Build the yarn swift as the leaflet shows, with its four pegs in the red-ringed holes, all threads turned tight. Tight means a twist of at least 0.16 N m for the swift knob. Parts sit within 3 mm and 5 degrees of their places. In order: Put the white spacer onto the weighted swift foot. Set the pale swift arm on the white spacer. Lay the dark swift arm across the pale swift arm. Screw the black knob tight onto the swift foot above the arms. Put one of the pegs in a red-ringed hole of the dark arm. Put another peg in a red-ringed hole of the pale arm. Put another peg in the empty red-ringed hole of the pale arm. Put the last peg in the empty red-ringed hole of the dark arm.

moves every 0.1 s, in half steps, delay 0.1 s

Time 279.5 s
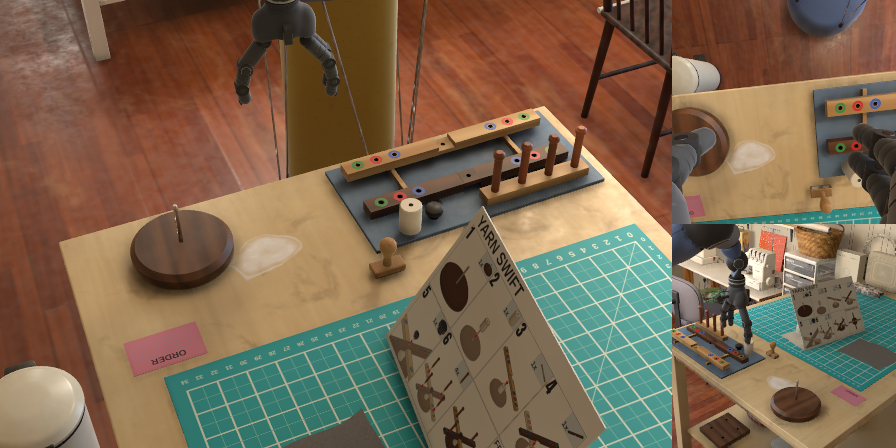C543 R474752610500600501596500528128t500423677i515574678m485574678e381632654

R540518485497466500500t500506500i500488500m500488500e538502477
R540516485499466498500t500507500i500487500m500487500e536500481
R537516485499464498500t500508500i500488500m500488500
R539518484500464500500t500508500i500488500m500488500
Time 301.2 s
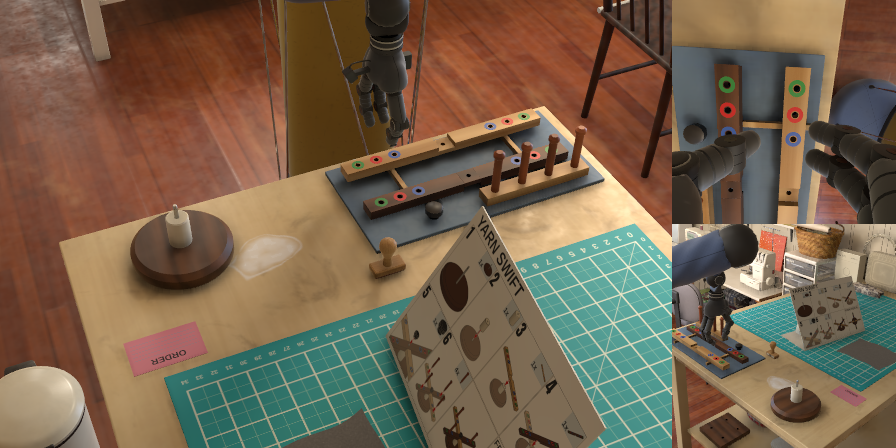C543 R522781623499600501461499592046t500465676i515533678m485533678e421656627

R598508557
R598510557
R596514553
R589518551
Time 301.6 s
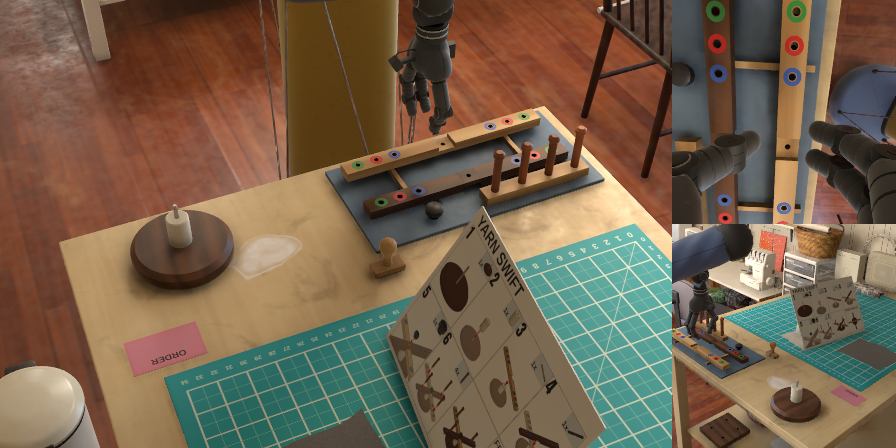C543 R542783634499600500461500592046t500465676i515533678m485533678e443659624

R578520545e580518497
R559524534
R542528525
R523526515
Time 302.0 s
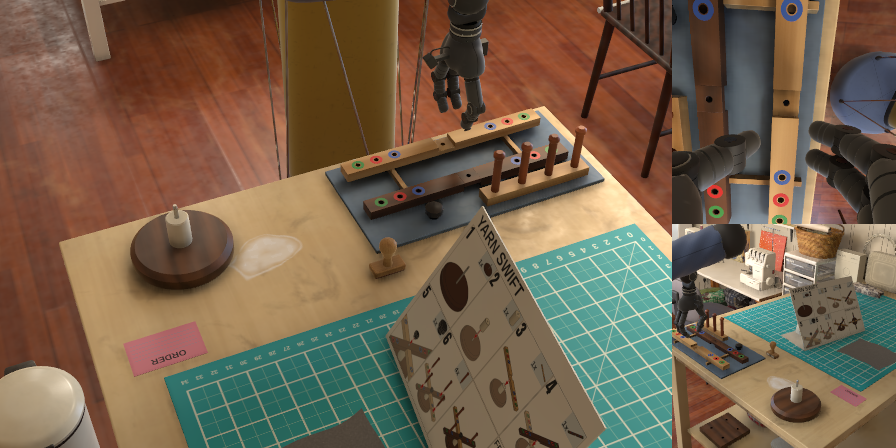C543 R556789642499600500461500592046t500465676i515533678m485533678e457663624

R508518506
R503510503
hold
hold
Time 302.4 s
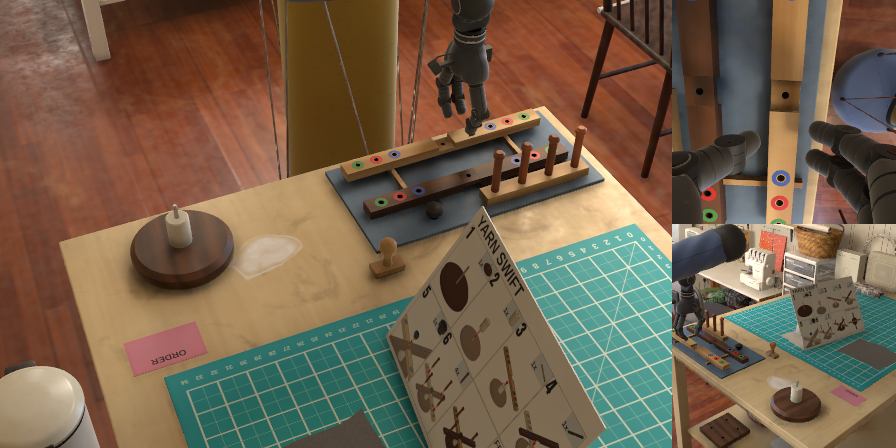C543 R557792642500600500461500592046t500465676i515533678m485533678e459665623

hold
R501504502
R500514500500498500500
R500528500
R500538500
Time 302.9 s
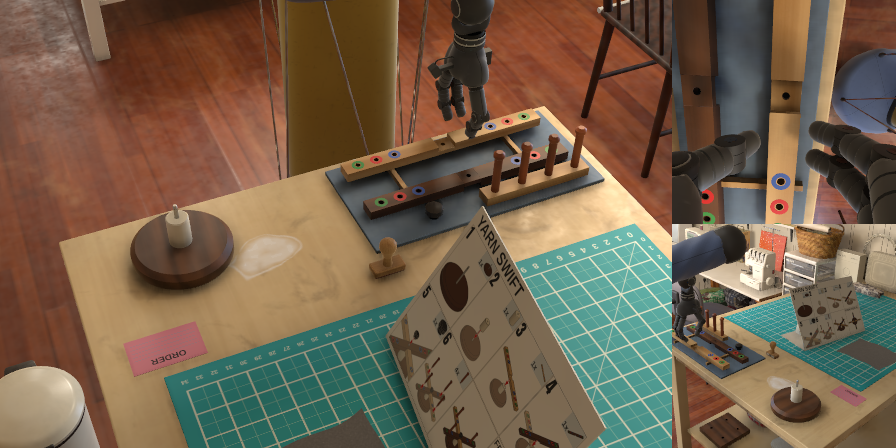C543 R557794642500600500460500592046t500465676i515533678m485533678e459666623

R501540502
R501534502t500504500i500496500m500496500
R500524503t500512500i500488500m500489500
R500512503t500502500i500499500m500499500
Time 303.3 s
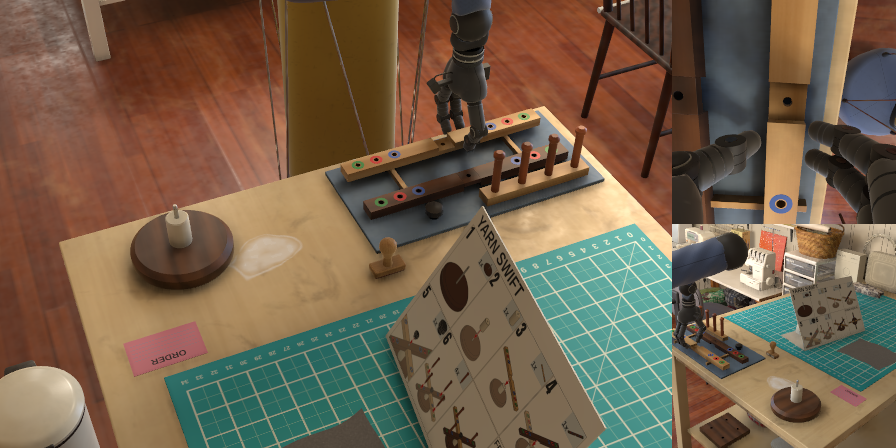C543 R556803642500600501460499592042t500467676i515532678m485531678e460672622

R503504503t500508498i500494499m500494499
Rt500513495i500490497m500490497
Rt500521493i500484495m500484495
hold
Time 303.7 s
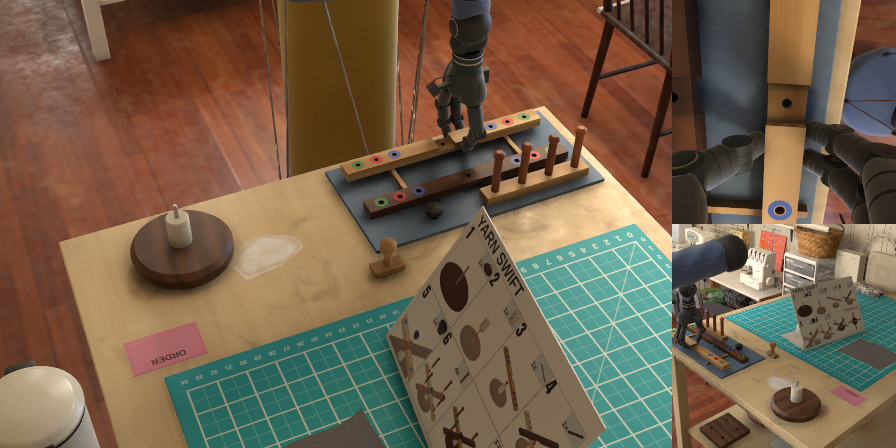C543 R556804642500600500460500592031t500473676i515527678m485527678e460674621

Ri500485495m500485495
hold
R501496502
R501488502
R500476503e499478506
R500454503e494466508
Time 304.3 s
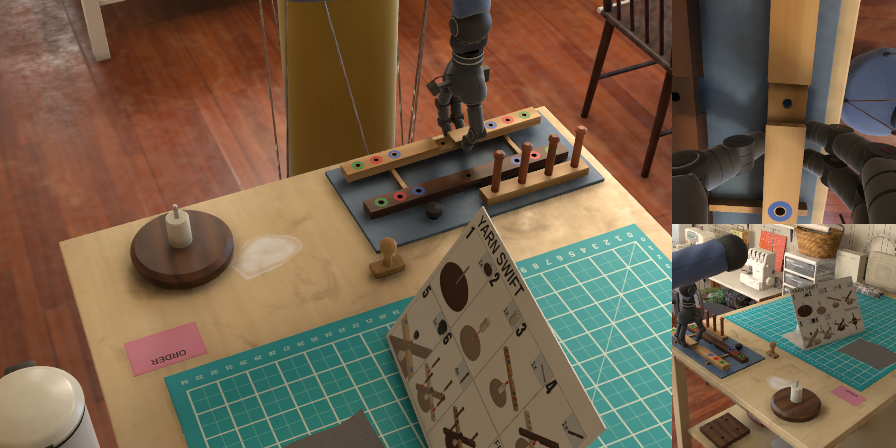C543 R556803642500600500460500592030t500474676i515527678m485526677e460673621

R498434501
R489420496
R479418487498502501500
R464424478500506503500
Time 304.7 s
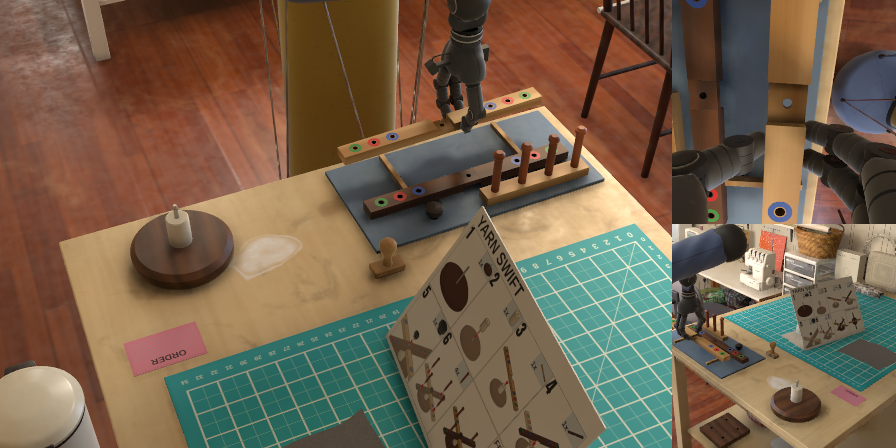C543 R554786640500600500460501592030t500474676i515527678m485526677e454661624

R450436471501510502500
R441452463501512502500e431472507
R433468459500514503500e431480507
R426482454500516503500e428488507
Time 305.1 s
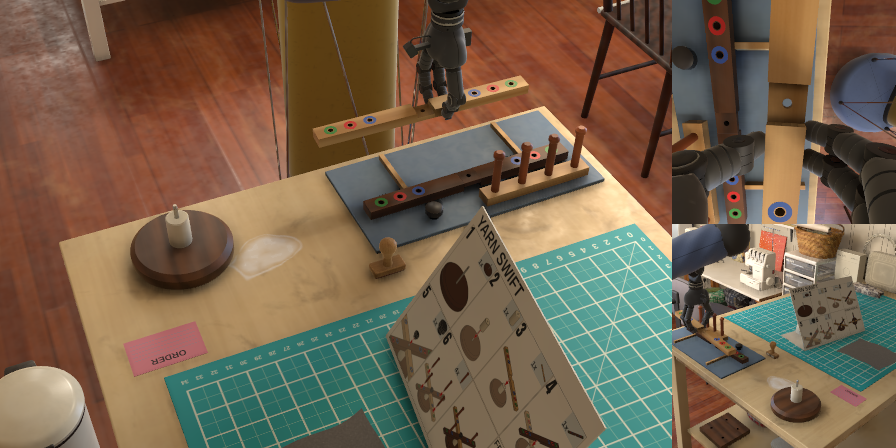C543 R543777634500600500467500594030t500474676i515527678m485526677e443656625

R420488449500518503500e426466517
R414492449500518503500e428464520
R410492447498516501500e419482518
R409494446500516500500e413502514
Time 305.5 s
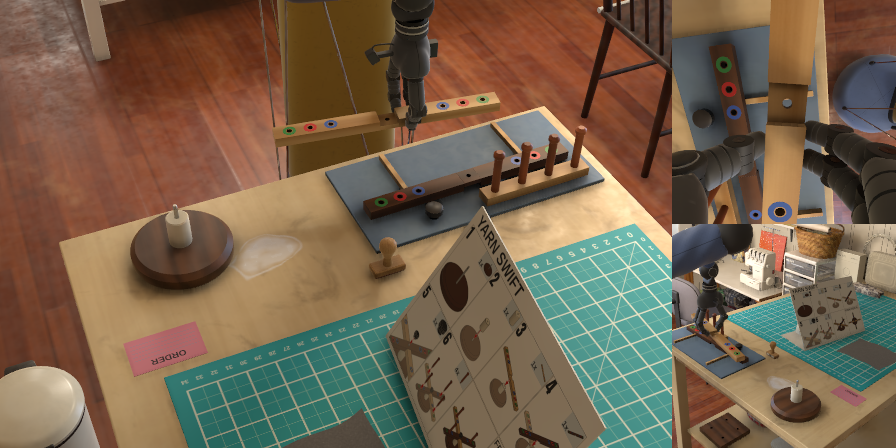C543 R525775623499600500479500598030t500474676i515527678m485526677e427650629

R410492444501518502500e419506515
R410492444500518503500e425506515
R413492447500518503500e429506517
R412492446500518503500e430508519
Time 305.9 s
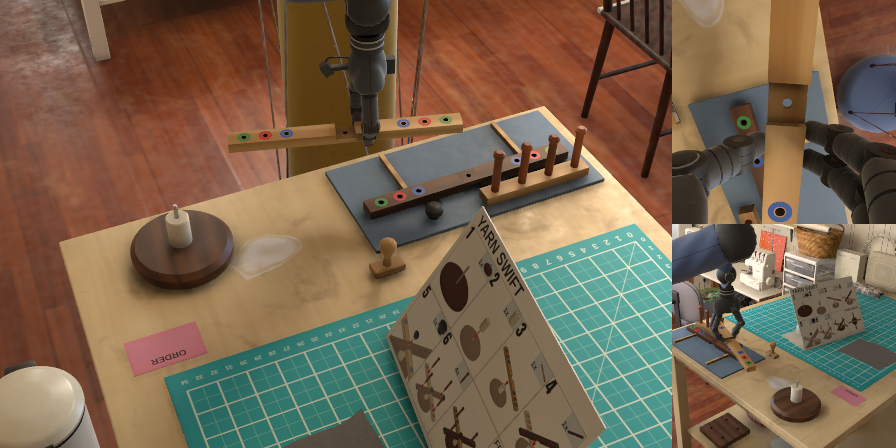C543 R503774609499600501494499600030t500474676i515527678m485526677e405650633

R410492447500518503500e434508520
R410492447497518503500e437508521
R412492446497518503500e441508520
R412492446500518503500e446510519
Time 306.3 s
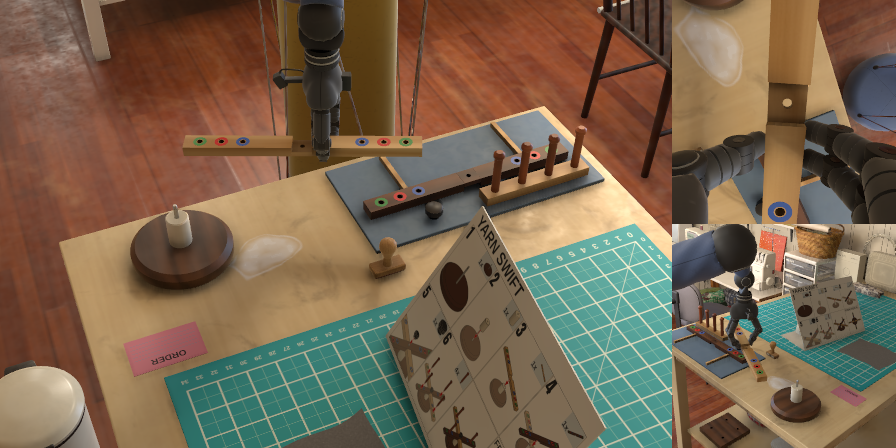C543 R486773598499600501506499600030t500474676i515527678m485526677e394651637

R412492446500518503500e451510519
R413492447500516503500e456510518
R413492447500518503500e460508517
R411492449500518503500e461510516
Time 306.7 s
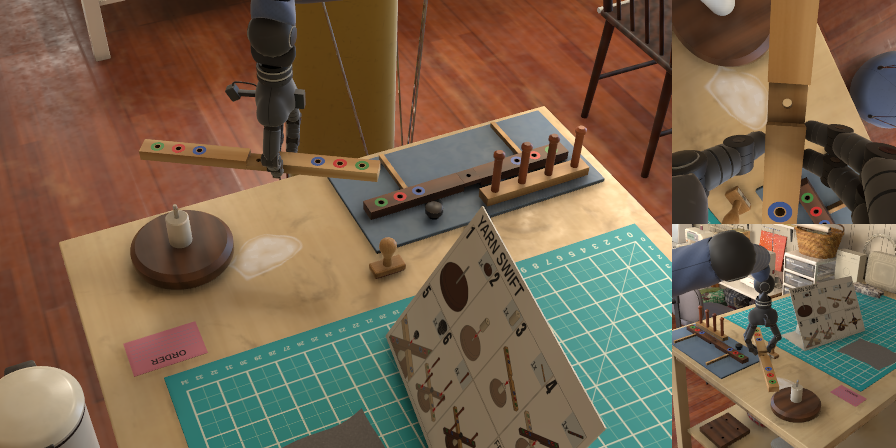C543 R464772584499600502520499598030t500474676i515527678m485526677e380653643

R411492449498518501500e466512515
R413492447498516501500e472510513
R414494449500516503500
R424496454500512503500
